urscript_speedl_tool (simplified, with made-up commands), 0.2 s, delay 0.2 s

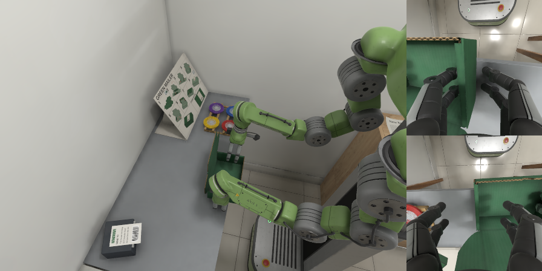R 138 912 681, -7 100 2, -26 0 -97, 106, tips 19 -60 147, 18 61 147, -18 61 147, -18 -61 147. L 73 994 469, 5 97 23, -24 24 -94, 27, tips 18 21 146, 18 -21 146, -18 -21 147, -18 21 147. Base. Camera 1016, -1 77 64, 100 1 0

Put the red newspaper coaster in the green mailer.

right: speedl(in_tool([-0.077, -0.078, -0.022, 0.00, 0.04, 0.00]), a=5)
right: rq_move(41)
right: set_thumb([0.000, 0.000, 0.000])
right: set_index([0.000, 0.000, 0.000])
right: set_middle([0.000, 0.000, 0.000])
right: set_ring([0.000, 0.000, 0.000])
left: speedl(in_tool([0.000, 0.002, 0.011, 0.00, 0.00, 0.00]), a=5)
left: rq_move(219)
left: set_thumb([0.000, 0.000, 0.000])
left: set_index([0.000, 0.000, 0.000])
left: set_middle([0.000, 0.000, 0.000])
left: set_ring([0.000, 0.000, 0.000])
set_base([0.000, 0.000, 0.00])
